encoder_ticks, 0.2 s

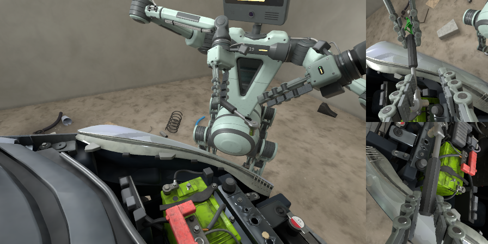R joints 124 43 -102 131 -104 69 38, 512 -55 971, 63 20 -76, 69 -60 41, 19. L joints 76 37 -43 84 -65 99 -83, 554 84 1017, -17 -72 -67, -71 56 -42, 37. Torso joints 283. Camera 1081 26 1265, -77 -28 -57, -35 94 1
3458,2534,884,3539,865,2837,2476,19,2917,2466,1553,3009,1312,3172,1101,37,283

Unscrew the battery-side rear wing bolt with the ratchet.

3479,2601,858,3525,883,2849,2424,0,2918,2465,1553,3008,1312,3172,1102,37,282
